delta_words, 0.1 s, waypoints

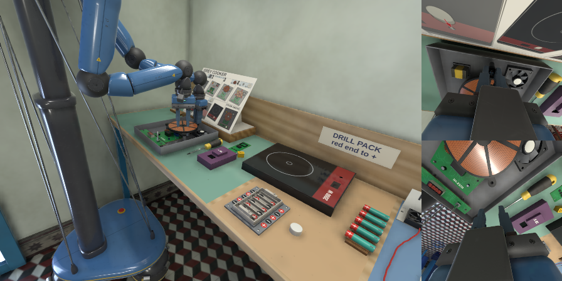R -100 323 842, 0 100 -1, 98 0 19, 31. L -45 381 1046, 0 100 0, 66 0 -76, 15. Base. Camera 1295, 3 43 90, 100 -7 0

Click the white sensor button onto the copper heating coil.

R right 0 tipaway 1 open 1 L up 22 cw 1 B501501500
